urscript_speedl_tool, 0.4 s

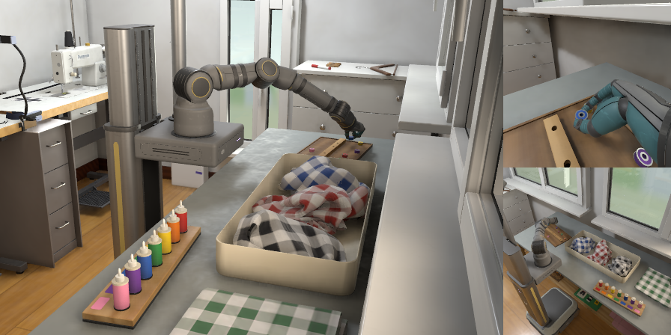R 405 536 1975, -12 77 63, 98 0 18, 6, tips 13 26 104, 13 53 105, 5 37 56. Base. Camera 580, 1 32 95, 100 -2 0

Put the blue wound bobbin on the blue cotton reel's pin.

speedl(in_tool([0.010, 0.000, -0.018, 0.00, 0.00, 0.00]), a=5)
rq_move(255)
set_thumb([0.000, 0.000, 0.000])
set_index([0.000, 0.000, 0.000])
set_middle([0.000, 0.000, -0.004])
set_base([0.000, 0.000, 0.000])
